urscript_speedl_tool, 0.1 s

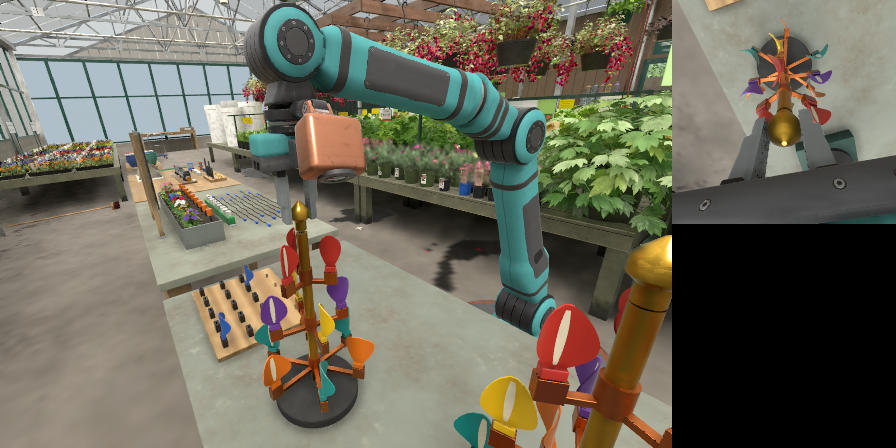R -65 147 448, 0 100 0, 87 0 50, 30. Base. Camera 509, -2 35 94, 100 5 0

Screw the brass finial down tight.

speedl(in_tool([-0.001, 0.002, -0.004, -0.01, 0.00, 2.04]), a=5)
rq_move(255)
set_base([0.000, 0.000, 0.00])
